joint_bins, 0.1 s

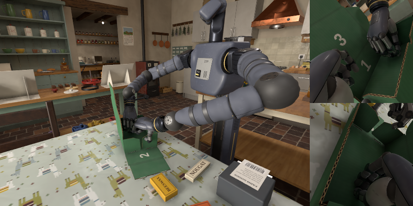R joints 61 37 -81 91 86 -48 -34, 515 -61 17, 2 1 -100, 20 98 1, 1, tips 14 40 124, 21 56 125, 4 56 125, -12 57 121, -28 60 109. L joints 77 54 -110 104 46 2 27, 525 100 71, 25 -40 -88, -48 74 -47, 36, tips 15 -11 109, 15 -80 110, 6 -44 74, -10 -40 66, -21 -39 60. Torso joints 652. Base. Camera 699 728 433, -35 -88 -30, -93 38 -1

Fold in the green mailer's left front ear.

128 128 128 128 128 128 128 70 128 127 128 128 128 128 128 128 128 128 128 128 128 128 128 114 125 145 131 124 117 126 94 128 128 128 128 128 128 128 128 128 128 128 128 128 128 128 128 128 128 128
